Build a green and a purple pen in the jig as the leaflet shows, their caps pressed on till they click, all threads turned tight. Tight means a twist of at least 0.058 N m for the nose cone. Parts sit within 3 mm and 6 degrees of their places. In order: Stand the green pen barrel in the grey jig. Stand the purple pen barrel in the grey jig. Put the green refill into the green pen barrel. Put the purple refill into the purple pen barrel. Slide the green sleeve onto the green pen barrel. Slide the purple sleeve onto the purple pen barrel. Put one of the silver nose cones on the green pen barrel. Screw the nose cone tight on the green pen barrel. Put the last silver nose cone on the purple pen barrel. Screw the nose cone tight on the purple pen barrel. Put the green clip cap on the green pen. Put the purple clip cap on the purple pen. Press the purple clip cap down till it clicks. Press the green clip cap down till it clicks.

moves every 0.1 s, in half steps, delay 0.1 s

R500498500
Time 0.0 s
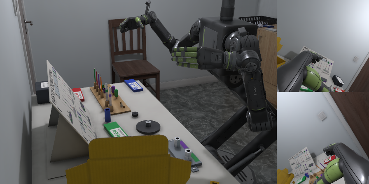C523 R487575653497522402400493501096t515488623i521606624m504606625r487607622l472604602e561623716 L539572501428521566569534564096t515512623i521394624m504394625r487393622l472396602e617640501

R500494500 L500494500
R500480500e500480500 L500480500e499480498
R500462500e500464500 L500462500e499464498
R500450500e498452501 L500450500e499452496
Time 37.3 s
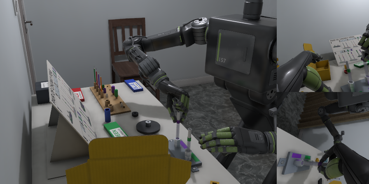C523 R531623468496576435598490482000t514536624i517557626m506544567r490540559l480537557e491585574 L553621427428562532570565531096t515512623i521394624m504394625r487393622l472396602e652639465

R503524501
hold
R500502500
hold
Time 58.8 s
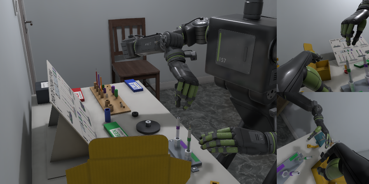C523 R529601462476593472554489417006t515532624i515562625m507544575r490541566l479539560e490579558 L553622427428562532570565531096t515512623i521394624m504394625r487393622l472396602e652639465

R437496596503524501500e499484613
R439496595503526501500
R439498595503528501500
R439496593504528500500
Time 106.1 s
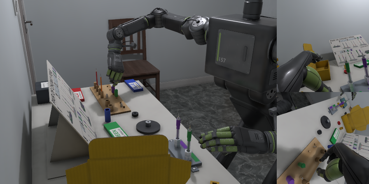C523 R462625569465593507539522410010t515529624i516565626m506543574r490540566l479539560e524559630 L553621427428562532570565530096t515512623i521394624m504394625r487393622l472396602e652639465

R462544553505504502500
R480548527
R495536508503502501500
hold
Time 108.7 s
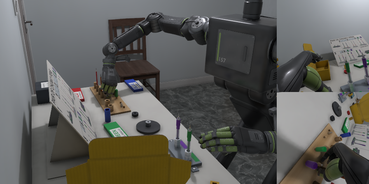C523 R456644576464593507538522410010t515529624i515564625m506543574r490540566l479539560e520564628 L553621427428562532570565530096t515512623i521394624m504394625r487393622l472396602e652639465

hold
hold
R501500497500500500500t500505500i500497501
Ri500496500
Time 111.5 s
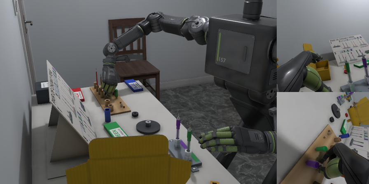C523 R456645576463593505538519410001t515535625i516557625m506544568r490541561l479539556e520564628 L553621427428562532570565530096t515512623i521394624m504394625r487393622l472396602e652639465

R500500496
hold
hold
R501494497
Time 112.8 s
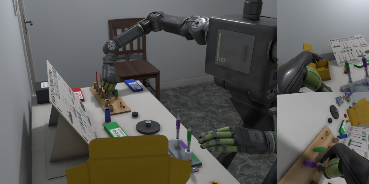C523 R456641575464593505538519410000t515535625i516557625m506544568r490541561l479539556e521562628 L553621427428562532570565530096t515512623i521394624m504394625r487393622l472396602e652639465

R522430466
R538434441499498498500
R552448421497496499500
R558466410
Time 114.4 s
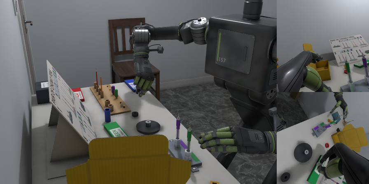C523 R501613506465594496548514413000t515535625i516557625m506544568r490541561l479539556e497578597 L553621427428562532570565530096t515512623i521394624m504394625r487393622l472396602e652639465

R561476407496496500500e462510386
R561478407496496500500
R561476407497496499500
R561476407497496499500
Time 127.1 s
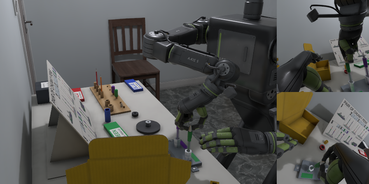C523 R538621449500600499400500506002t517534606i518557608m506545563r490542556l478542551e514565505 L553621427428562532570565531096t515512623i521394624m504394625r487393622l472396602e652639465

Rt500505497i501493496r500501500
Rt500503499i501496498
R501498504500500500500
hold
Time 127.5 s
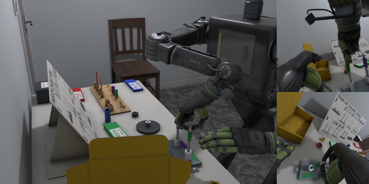C523 R538621449500600500401500511002t517534606i519557608m506545563r490543556l478542551e515565504 L553622427428562532570565531096t515512623i521394624m504394625r487393622l472396602e652639465

Rm500500501
Rt501503499i501497498
Rt500501499i500499499m500499500
R501500502500494500500t500499500i500501500m500500499
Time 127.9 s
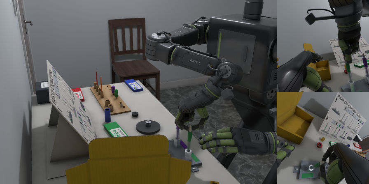C523 R538621449500600500401500511002t517534606i519557608m506545563r490543556l478542551e515565504 L553622427428562532570565531096t515512623i521394624m504394625r487393622l472396602e652639465

R499498503500474500500t500497500i499503500
R499498503500452500500t500494500i500505500e475478524
R497498503500424500500
R497498503500400500500t500499500i499504500m500499504r500499502l500499501e444488561
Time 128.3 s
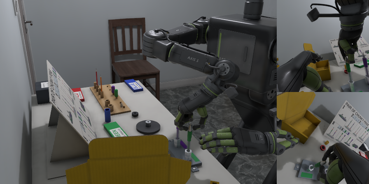C523 R538621449500600500403500477010t517529606i518562608m506545562r490543556l478542551e510562509 L553622427428562532570565531096t515512623i521394624m504394625r487393622l472396602e652639465

R496498501499390498500m500499506r500500504l501498505
R498498501499388498500m500500506r500499504l500499503
R498498501500390500500m500500506r500497504l501499505
R500496500498394501500m500500505r500498504l501499504
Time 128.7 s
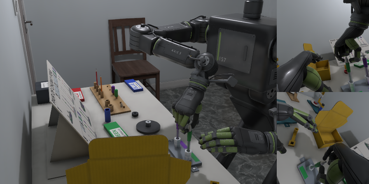C523 R537621449500600501450501413010t517530606i517564608m506544570r490541561l478540555e497561526 L553622427428562532570565531096t515512623i521394624m504394625r487393622l472396602e652638465

R500496500497406499500i500499499m500499504r500499505
R500498500499416498500m500500502l500500502
R499498498499424498500m500500502
R499498498499430498500m500500501r500500501l500500501
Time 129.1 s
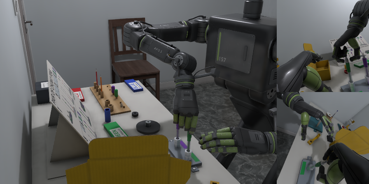C523 R538621448500600501512501401009t517530606i518564608m506544573r490540565l478539559e493560536 L553622427428562532570565531096t515512623i521394624m504394625r487393622l472396602e652638465

R499498498499438498500
R500498500497440499500
R501498502498436501500
R501498502500432500500
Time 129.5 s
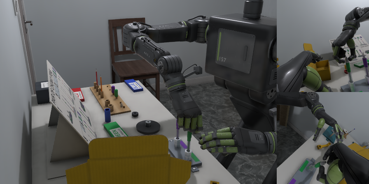C523 R537621448500600500555500416009t517530606i518564608m506544574r490540566l478539560e493563536 L553622427428562532570565531096t515512623i521394624m504394625r487393622l472396602e652638465

R503498501500428500500
R503498501500422500500
R503498501498410501500
R504498500498400501500e542510425
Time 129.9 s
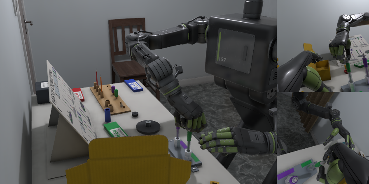C523 R537621447500600500592500460009t517530606i518564608m506544574r490540566l478539560e497571527 L553622427428562532570565531096t515512623i521394624m504394625r487393622l472396602e652638465

R504498500500392500500
R505498502501394502500e566486407
R503496503498410501500
R501496504498434501500
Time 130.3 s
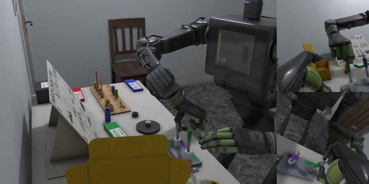C523 R539621447501600499595499532009t517530606i518564608m506544574r490540566l478539560e509570510 L553622426428562532570565531096t515512623i521394624m504394625r487393622l472396602e652639465

R500498504501464502500
hold
hold
hold
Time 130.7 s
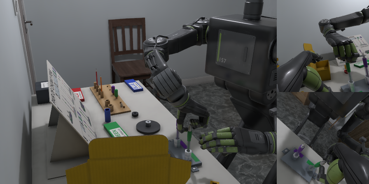C523 R538621447500600500588500547009t517530606i518564608m506544574r490540566l478539560e513570506 L553622427428562532570565531096t515512623i521394624m504394625r487393622l472396602e652639465

R501498502500502500500t500505500i500495500
hold
R501498502498504501500i500495500
R501498502498504501500i500495500
R500498504500504500500t500497500i500499500
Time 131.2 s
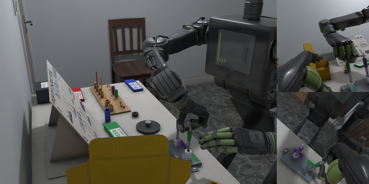C523 R538621447500600499589500545002t517534607i518559608m506544574r490540566l478539560e512570506 L553622427428562532570565531096t515512623i521394624m504394625r487393622l472396602e652639465

R500498504500508500500t501501498i501497498m500500499r500500499l501500499
R499498503500526500500t501506496i501495496m500500497r500500497l501500497e482500520
R499498503500548500500t501508496i501493496
R497500503500576500500m500500497r500500497l501500497e447502564
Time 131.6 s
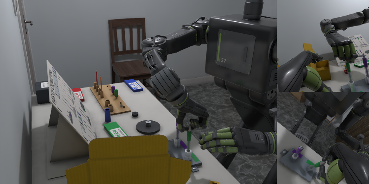C523 R538621447500600500595500532001t518534605i519557607m506544572r490540564l479539558e508570511 L553621427428562532570565531096t515512623i521394624m504394625r487393622l472396602e652638465

R497500503500598500500t501508497i502491496m500500497r500500497l501500498
R495498504498606501500m500500497l501500498e440492591
R498498505497604499500m500500497r500500497l500500498
R498498505497594499500m500500497l500500498e464468564
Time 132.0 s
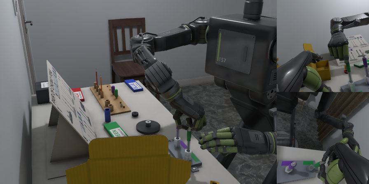C523 R537621447499600500593501463001t517535606i519557607m506544568r490540561l479539555e496568528 L553621427428562532570565531096t515512623i521394624m504394625r487393622l472396602e652638465

R500500504499582498500
R500500504500574500500m500500497r500501498l500501498
R500498504500568500500
R500498504498564501500e501444508
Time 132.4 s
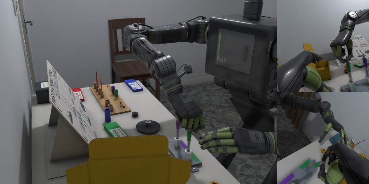C523 R537621448500600500557500418001t517535606i520557608m506544565r490540558l479540553e493559535 L553622427428562532570565531096t515512623i521394624m504394625r487393622l472396602e652638465

R500500504500562500500m500501498r500501499l500501499
R500500506500562500500t502507497i501492496
R502500506500566500500t502508496i501491495l500501499
R501500504500572500500r499501499
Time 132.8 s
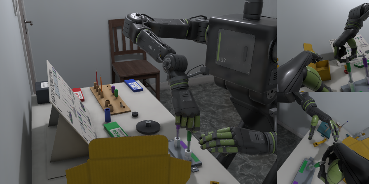C523 R537621448500600500515500401001t517535606i520557608m506545563r490541557l478541552e494552535 L553622427428562532570565531096t515512623i521394624m504394625r487393622l472396602e652638465

R501500504500580500500
R501500504500592500500r500501499e525504446
R503500503500604500500
R503500503501612502500e550504415
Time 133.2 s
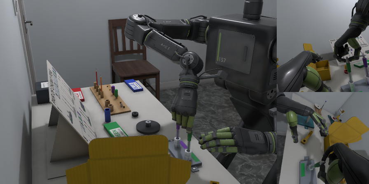C523 R537621449500600500455500411001t517535606i520557608m506545562r490542556l478542551e499553524 L553621427428562532570565531096t515512623i521394624m504394625r487393622l472396602e652638465

R504500505501612502500
R504498505503614501500e556540422
R504500505502610499500
R504500505502590499500e552530445
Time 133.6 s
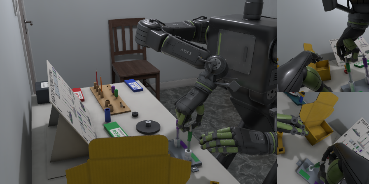C523 R538621449500600500404500472001t517535606i520557608m506545562r490542556l478542551e510559509 L553621427428562532570565531096t515512623i521394624m504394625r487393622l472396602e652638465

R506500504502566499500
R504498505502536499500
R503498503502514499500
Rt502506498i500492496r499501500
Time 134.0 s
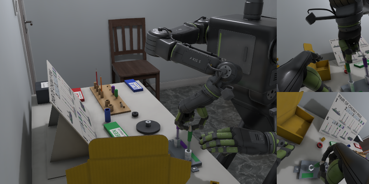C523 R538621449500600500401500512001t517535606i520557608m506545562r490542556l478542551e515562504 L553622427428562532570565531096t515512623i521394624m504394625r487393622l472396602e652639465

Rt502503499i500495498
Rt501502499i500496498
Rm500500501
R501500502500498500500t500501499i500498499
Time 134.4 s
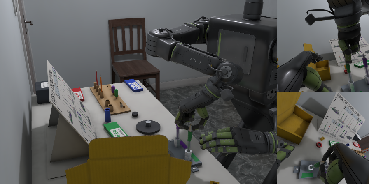C523 R538621449500600501401500513002t518534606i519557608m506545563r490543556l478542551e515562504 L553622427428562532570565531096t515512623i521394624m504394625r487393622l472396602e652639465

Rt499500500i500499500m500500499
R499498503500486500500t500498500i500502500m500500499
R499498503500466500500t500495501i499504500
R497500503500438500500t500495500e467498531
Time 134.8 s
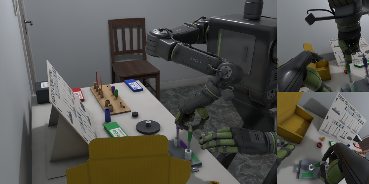C523 R538621449500600501400500505004t518533606i518559608m506545562r489543556l478542551e514561505 L553622427428562532570565531096t515512623i521394624m504394625r487393622l472396602e652639464

R497498503499412498500t500498500i500503500e445520554
R497496503499398498500i500503500m500499505r500498503l500499504
R496498501498392501500m500500507r500499503l500499503
R498498501498390501500m500501507r500498506l501498506
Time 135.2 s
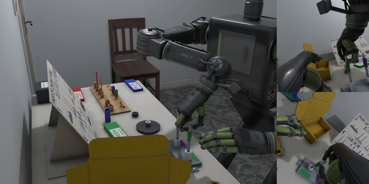C523 R538621449501600501417501444009t518530606i518563608m507544565r490542558l478541553e502562519 L553621427428562532570565531096t515512623i521394624m504394625r487393622l472396602e652639464

R500498500500390500500m500500506r500500504l501500503
R500496500499398498500m500499505r500500504l500500503
R499496498499408498500r500500502l500500502e473492559
R497498499497420499500r500500502
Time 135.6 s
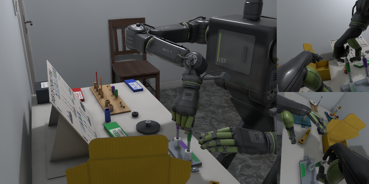C523 R538621449500600501480501402009t518530606i518564608m507544573r490541563l478540557e494561533 L553622427428562532570565531096t515512623i521394624m504394625r487393622l472396602e652639464

R500498500497430499500m500500501r500500502
R500498500499436498500l501500501
R500498500500440500500r500499501
R500498500500442500500
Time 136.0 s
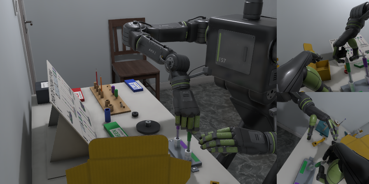C523 R537621448500600500531500405009t518530606i518564608m507543574r490541565l478540559e492561537 L553622427428562532570565531096t515512623i521394624m504394625r487393622l472396602e652639464

R502498499500438500500r500499501l500499501
R502498499500434500500
R503498501500430500500
R503498501498422501500e520530461
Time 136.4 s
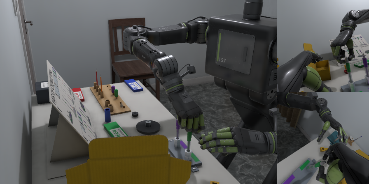C523 R537621448500600500570500428009t518530606i518564608m507543574r490540566l478539560e494568533 L553622427428562532570565531096t515512623i521394624m504394625r487393622l472396602e652639464

R503498501498412501500
R503498501500402500500
R505498502500394500500e555504413
R503498503500404500500e556486422
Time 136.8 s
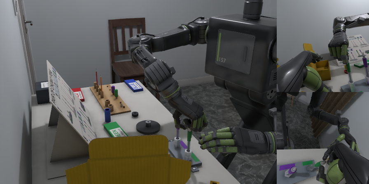C523 R538621447500600500599500486009t518530606i518564608m507544574r490540566l478539560e503572518 L553622427428562532570565531096t515512623i521394624m504394625r487393622l472396602e652639465

R503498503500424500500
R501496504501452502500
R500498504499478503500
hold
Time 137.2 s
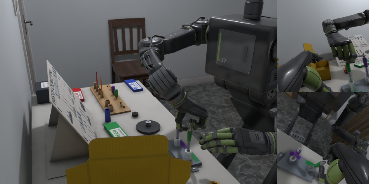C523 R539621447501600500594499534009t518530606i518564608m507544574r490540566l478539560e510570509 L553622427428562532570565531096t515512623i521394624m504394625r487393622l472396602e652639465

R499498503500500500500
R501498502
hold
Rt499505500i500495500
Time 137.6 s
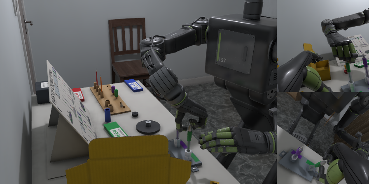C523 R538621447500600500594500535009t518530606i518564608m507544574r490540566l478539560e510570509 L553622427428562532570565531096t515512623i521394624m504394625r487393622l472396602e652639465

R501498504500502500500
R500498504500504500500t500504500i501495500
Ri501495500
R501498502498504501500t500498500i500498499
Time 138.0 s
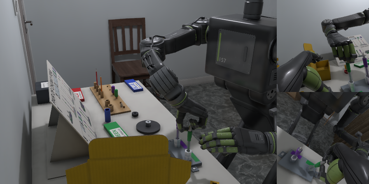C523 R538621448500600500594500533002t517534606i518559608m507544574r490540566l478539560e510570509 L553622427428562532570565531096t515512623i521394624m504394625r487393622l472396602e652639465

Rt500502498i500496497m500500498r500501498l501501498
R501498502500514500500t501507496i501493495m500500497r500500497
R499498503500534500500t501508496m500500497l501501497e476498528
R497498503500562500500t501509496i501492496m500500497r500500497
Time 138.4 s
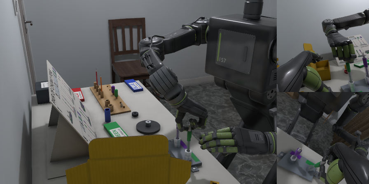C523 R538621447500600500597500525001t517534605i519557607m507544572r490540564l479540558e507570512 L553622427428562532570565531096t515512623i521394624m504394625r487393622l472396602e652639465

R497498503500588500500m500500497r500500497l501500498e446498573
R498498505500600500500m500500497r500500497l500500498
R498498505498600501500i502491496m500500497r500500497l500500498e454480577
R500498504498590501500
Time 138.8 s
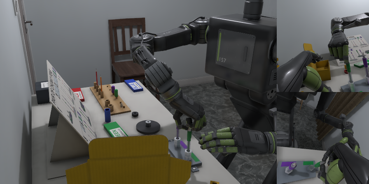C523 R538621448500600501593501463001t517535605i518557607m507544568r490540561l479540555e497568528 L553622427428562532570565531096t515512623i521394624m504394625r487393622l472396602e652638465

R500498504497582499500m500500497r500501497l500501498e475458548
R500498504499574498500
R500498504500568500500t502508496m500500497r500501498l500501498
R501498504500564500500
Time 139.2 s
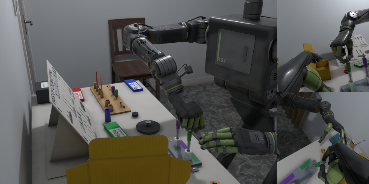C523 R537621448500600500557500418001t517535606i519557608m507544565r490541558l478541553e493559535 L553622427428562532570565531096t515512623i521394624m504394625r487393622l472396602e652639465

R501498504500560500500m500501498r500501498l500501498
R501500504500560500500
R501500504500564500500
R501500504500570500500
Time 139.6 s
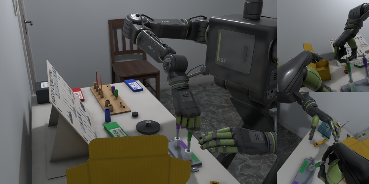C523 R537621448500600500516500401001t517535606i519557608m507545563r490542556l478542551e494552534 L553622427428562532570565531096t515512623i521394624m504394625r487393622l472396602e652639465

R501500504500578500500
R501500504500588500500e522502451
R503500503501600502500
R503500503501608502500r500501500
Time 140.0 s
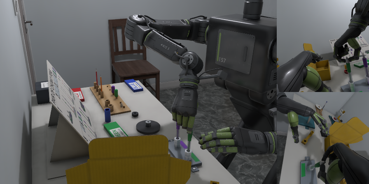C523 R537621449501600500458500409001t517535606i519557608m507545563r490542556l478542551e499553525 L553622427428562532570565531096t515512623i521394624m504394625r487393622l472396602e652639464

R503500503501612502500
R503498503500610500500e554558422
R503498503502610499500
R504500505502600499500
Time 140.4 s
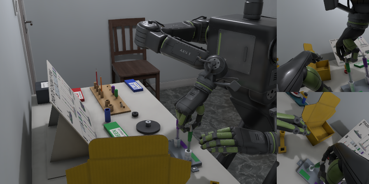C523 R538621448500600499405500468001t517535606i519557608m507545563r490543556l478542551e509562509 L553621427428562532570565531096t515512623i521394624m504394625r487393622l472396602e652638465

R504500505503578501500
R504500505502548499500e529512474
R501500504502522499500
hold
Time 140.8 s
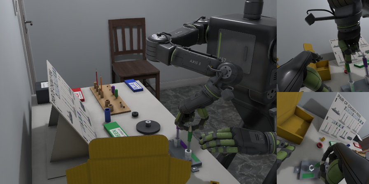C523 R538621449500600500401500516001t517535606i519557608m507545563r490543556l478542551e516566503 L553621427428562532570565531096t515512623i521394624m504394625r487393622l472396602e652638465

hold
hold
Rt501504498i500496498
R501498502500494500500t499500500i500499500
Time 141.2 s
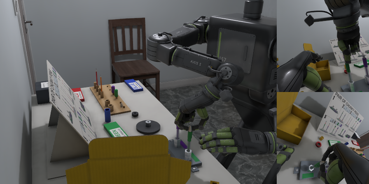C523 R538621449500600500401500517001t517535606i519557608m507545563r490543556l478542551e516566503 L553622427428562532570565531096t515512623i521394624m504394625r487393622l472396602e652638465

R501498502500474500500t500498500i500502500
R499498503500452500500t500496500i500504500
R500500504499424498500t500495501i500504500
R497498503499400498500t500497500i500504500m500500501e444494561
